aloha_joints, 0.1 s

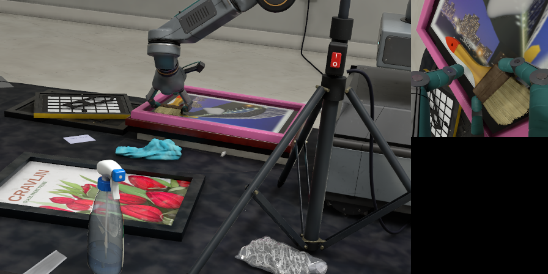R joints -2 104 24 -67 71 -85, 711 -142 101, 5 -64 -77, -7 76 -64, 62, tips 0 -34 145, 38 16 146, -39 17 146. Torso joints 22. Camera 208 1653 626, 21 -93 -32, -97 -24 8
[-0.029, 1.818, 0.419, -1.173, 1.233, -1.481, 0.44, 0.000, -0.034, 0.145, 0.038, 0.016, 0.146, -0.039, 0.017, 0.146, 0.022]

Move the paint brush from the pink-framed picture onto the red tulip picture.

[-0.029, 1.761, 0.516, -1.180, 1.199, -1.436, 0.33, 0.000, -0.034, 0.144, 0.023, 0.013, 0.143, -0.023, 0.014, 0.143, 0.022]
